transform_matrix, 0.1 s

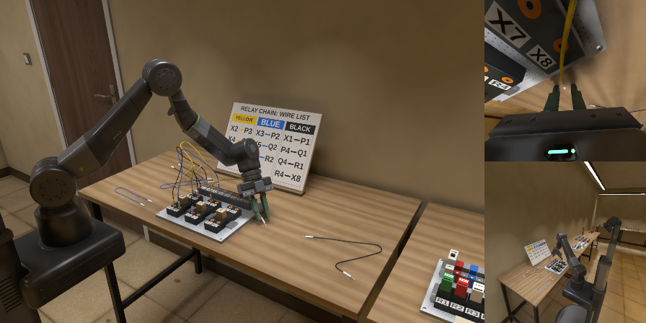R 501 -422 25, -25 -45 -86, 87 -49 0, 22. Base. Camera -372 -1022 677, 73 56 -39, 59 -80 -5
matrix: 0.418 0.872 -0.254 0.501 0.748 -0.489 -0.450 -0.422 -0.516 -0.002 -0.856 0.025; gripper: 0.022
base: 0.000 0.000 0.000

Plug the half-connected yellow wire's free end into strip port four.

matrix: 0.418 0.872 -0.253 0.502 0.744 -0.489 -0.456 -0.422 -0.522 0.003 -0.853 0.025; gripper: 0.000
